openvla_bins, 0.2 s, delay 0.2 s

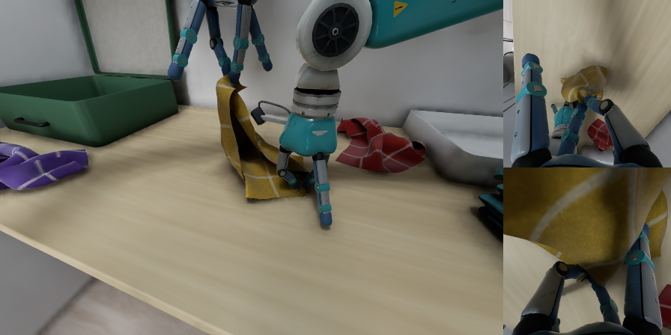R 85 28 320, 0 83 56, 98 -13 18, 0, tips 0 -6 121, 82 0 119, 0 7 121, -84 0 118. L -32 -145 269, 0 83 56, -69 -41 60, 0, tips 0 3 124, 85 0 118, 0 -7 127, -83 0 119. Base. Head 2 34. Camera 1015, 0 -83 -56

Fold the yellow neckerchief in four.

129 120 123 128 128 128 0 128 128 128 128 128 128 128 128 128 128 128 128 128 128 128 128 128 128 0 128 128 128 128 128 128 128 128 128 128 128 128 128 128 128 128 128
